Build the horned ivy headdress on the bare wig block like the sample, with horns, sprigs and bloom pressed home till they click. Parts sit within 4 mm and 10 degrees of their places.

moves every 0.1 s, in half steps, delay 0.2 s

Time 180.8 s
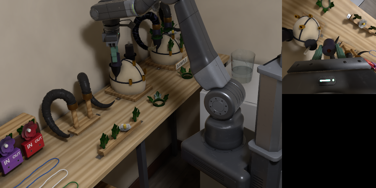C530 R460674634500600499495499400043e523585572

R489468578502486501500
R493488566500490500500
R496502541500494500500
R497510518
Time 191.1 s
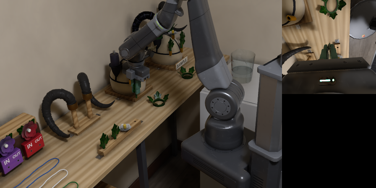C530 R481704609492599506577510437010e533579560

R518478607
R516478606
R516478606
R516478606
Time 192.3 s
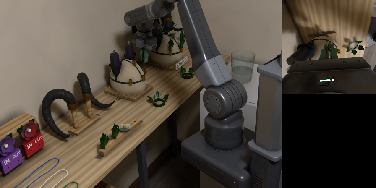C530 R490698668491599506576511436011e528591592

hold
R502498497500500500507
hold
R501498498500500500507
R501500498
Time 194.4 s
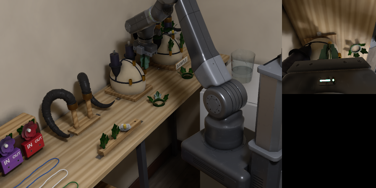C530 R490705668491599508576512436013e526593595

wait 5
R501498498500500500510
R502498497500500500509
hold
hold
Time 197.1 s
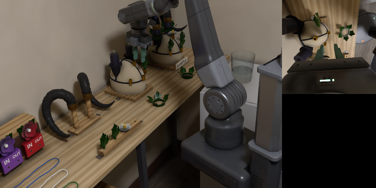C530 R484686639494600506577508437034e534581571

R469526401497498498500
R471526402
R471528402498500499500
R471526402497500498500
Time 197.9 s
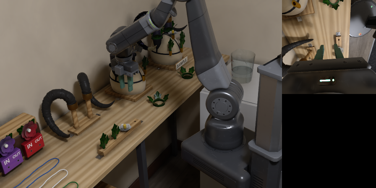C530 R469698596498600503578504438034e530580557

R471528402497498498500
R471528402
R470524406497500498500
R475522414
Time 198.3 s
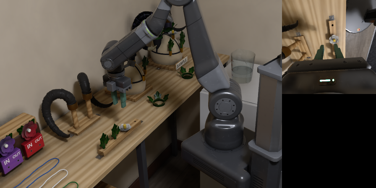C530 R462705575499600502579502438034e525581550

R483516437
R490510462
R494504484
R500500497
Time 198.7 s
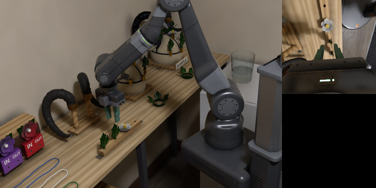C530 R458708561500600501579501438034e521583545

hold
hold
hold
hold
hold
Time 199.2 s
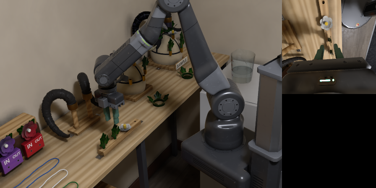C530 R457709560500600500579500438034e520583545

R503498502
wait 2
R502500501
hold
R504500501502500501500
R507502497505502506500
R508510496508504513500
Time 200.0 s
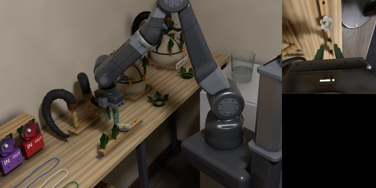C530 R458709560500600501578501438034e520583545

R506520495508504513500
R504536498506502509500
R499552502
R497558505
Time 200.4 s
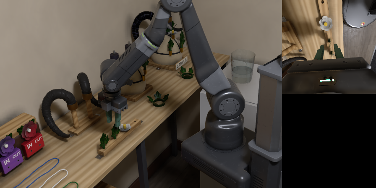C530 R459712559492600506577510437034e521582543

R497554505
R499540504500500500497
R500524503
R502512501
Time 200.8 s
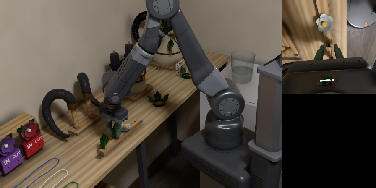C530 R457725560492599507577511436034e509588542

hold
R502500501500500500497
hold
R502498501500500500497
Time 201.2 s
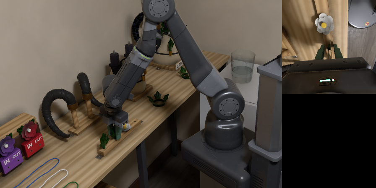C530 R457727560492599507577511437028e508589542

hold
R502498501500500500497
hold
R503500500500500500497
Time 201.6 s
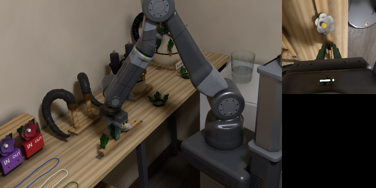C530 R457727560492599507577511437022e508589542

hold
R502498501500500500497
R502498501
R502498501499500502497
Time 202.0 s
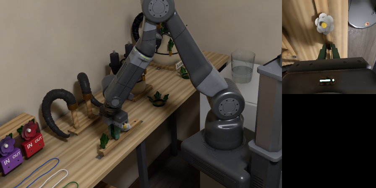C530 R457727560492599507577511437016e508589542

hold
R503498500500500500497
hold
R502500501
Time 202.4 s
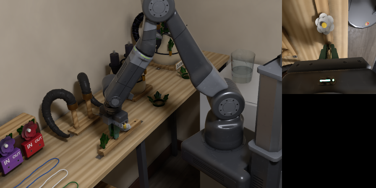C530 R457727560492599507576511436012e508589542

R502500501500500500497
hold
hold
R502494501
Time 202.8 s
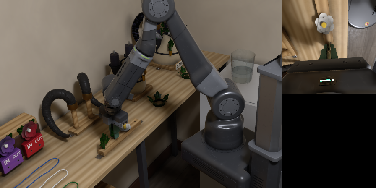C530 R457727560492599507577510436010e508589542

R502484501
R503464502
R504446505
R508436520
R516436540
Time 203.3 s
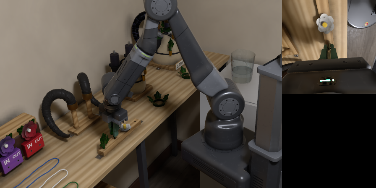C530 R457721560492599507577511437010e514586543

R523450568
R530468589
R533478599
R534480602
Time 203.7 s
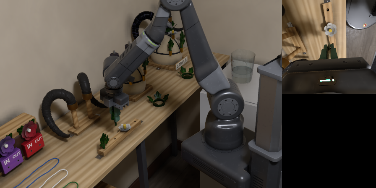C530 R461709571492599507577510437010e524581549

R535482603
R535480603
R534480602
R534480602
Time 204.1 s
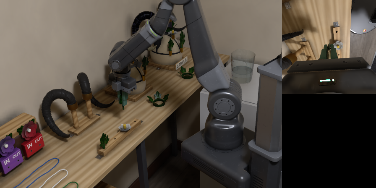C530 R469705593492599506577510436010e529580557

R534480602
R534482602
R534482602
R534480602
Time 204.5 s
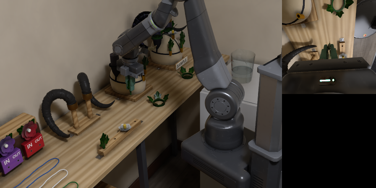C530 R476701616492599506577510436010e531581566

R534480602
R533482599
R530490587
R524500570
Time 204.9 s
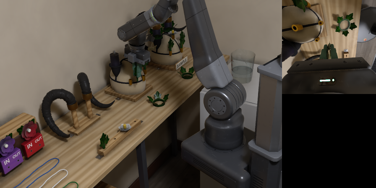C530 R483697635492599506577510437010e531582573

R516510543
R509514519
R503508502
R501502498
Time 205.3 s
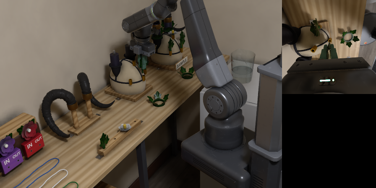C530 R488697651492599506577510436010e531585581

hold
R501498498502500501507
R501498498
hold
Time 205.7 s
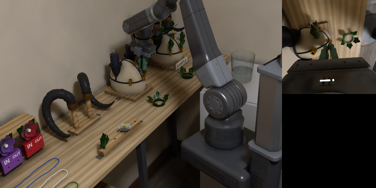C530 R488699651492599507577511437012e530586582

R501500498500500500507
hold
hold
R501498496500500500507
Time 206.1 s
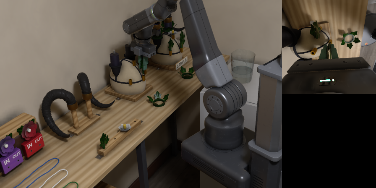C530 R488699651491599507577511437012e530586582

hold
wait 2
R501500498
R501504498
R501506498
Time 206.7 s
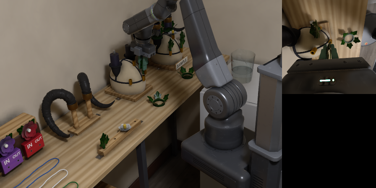C530 R488699651492599507577511437012e530586582

R501508498
R502508497
R502508497
R501508498
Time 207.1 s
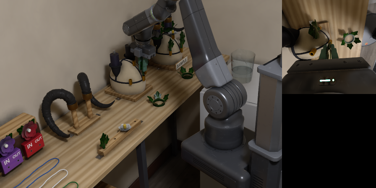C530 R488701651492599507577511437012e529586583

R501510498
R501510498
R501508498
R501508498
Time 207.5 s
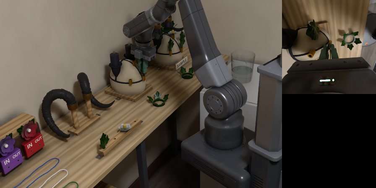C530 R488703651492599507577511437012e529587584

R501510498
R501510498
R501508498
R501510498
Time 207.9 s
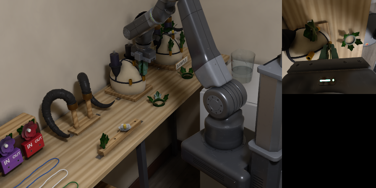C530 R488705651492599507577511437012e528588585

R501514498
R500500500
hold
hold
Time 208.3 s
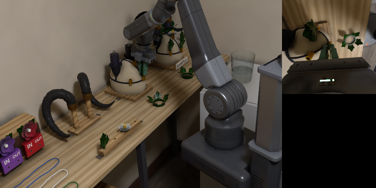C530 R488705651491599508577511437013e528588585

hold
hold
hold
R501498498500500500510
R501498498500500500509
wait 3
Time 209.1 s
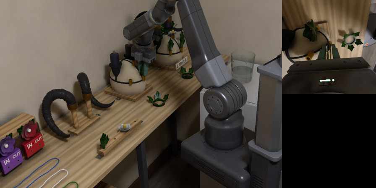C530 R488705651492599507577511437022e528588584

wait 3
R504486498
R505472496
R506448495
R506430495
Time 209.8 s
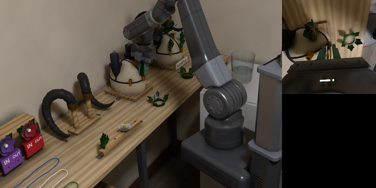C530 R488703651492599507577511437021e529587583

R507416490
R506416485500500500512
R497438466498500499500
R485466445
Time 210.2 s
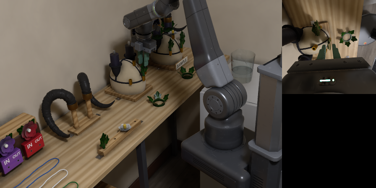C530 R489690650492599507577511437021e534583578

R473496423497500498500
R467516408
R463526403500498497500
R462526400500498497500
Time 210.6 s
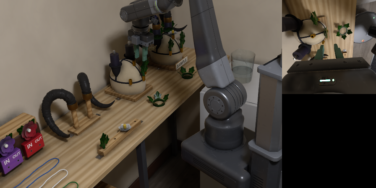C530 R485683636493600506577509437033e538579567

R462526400497500498500
R463526403
R464526404498500499500
R464526404497498498500
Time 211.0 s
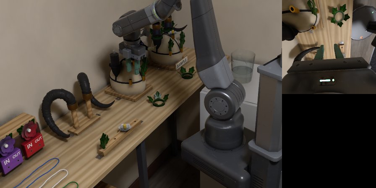C530 R477688617495600505577507437033e537578561

R463526403
R463528403
R463526403497498498500
R464526404
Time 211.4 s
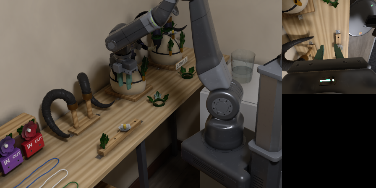C530 R469694597496600504578505437033e533579556

R463528403496500499500
R463528403496500499500
R463526403
R464526404498498499500
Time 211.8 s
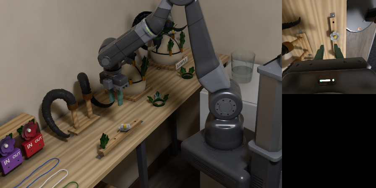C530 R459701573498600502578503438033e525581548

R465524410497498498500
R467522418
R476516440
R488510462
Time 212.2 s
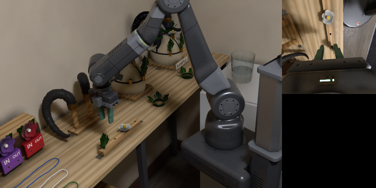C530 R452706555500600501579501438033e518584542

R497504483498500499500
hold
hold
R502498501
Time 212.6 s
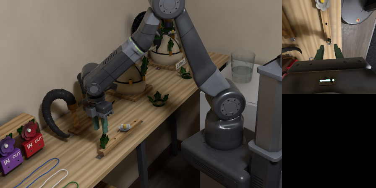C530 R448709545501600501579500438033e514586538

hold
hold
hold
R502498504
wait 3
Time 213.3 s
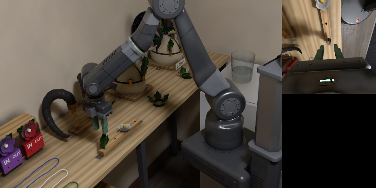C530 R448709546500600500579500438033e514586538

R504502498504502505500
R508506496506504512500
R508514496508504513500
R504526498509504511500
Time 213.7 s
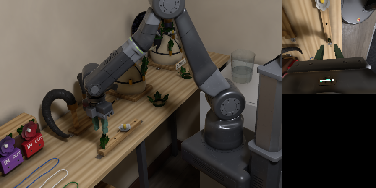C530 R448709545497600503578504437033e516585538

R499544502
R498556503
R497556505
R499550504500500500497
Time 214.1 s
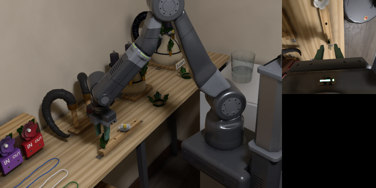C530 R448717545492599507576511436033e513587536

R500534503
R500518503
R500506503
R502502501499500502497
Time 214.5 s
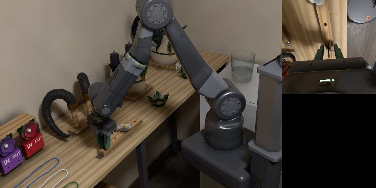C530 R447726546492599507576511436032e504592535

hold
R502498501500500500497
hold
R502498501500500500497
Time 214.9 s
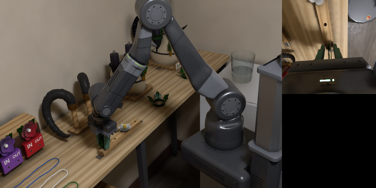C530 R447727546492599507576511436026e504592535

hold
R503498500500500500497
hold
R502500501500500500497
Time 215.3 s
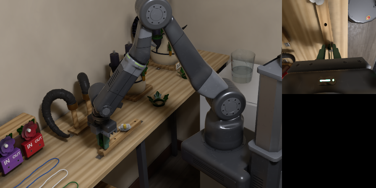C530 R447727546492599507576511436020e504592535

R502500501
R502498501500500500497
hold
R500498500500500500497
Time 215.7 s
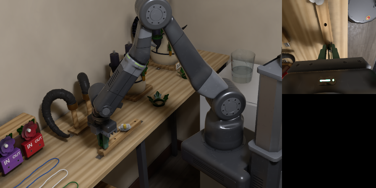C530 R447727546492599507576511436014e504592535

hold
R503500500
R503500500500500500497
hold
